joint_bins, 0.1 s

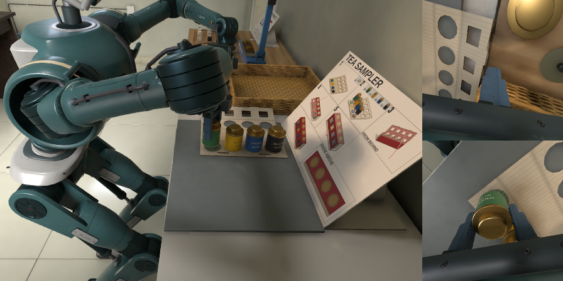R joints 116 25 -108 114 -71 76 -71, 368 -57 71, 0 -1 -100, 45 89 -1, 50. L joints 111 56 -107 113 -70 75 -128, 417 190 73, -1 -25 -97, 2 97 -25, 0. Torso joints 254. Base. Camera 313 -716 519, 7 80 -59, 100 -4 5

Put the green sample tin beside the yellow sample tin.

128 128 128 128 128 128 128 95 128 128 128 128 128 128 128 1 128 128 128 128
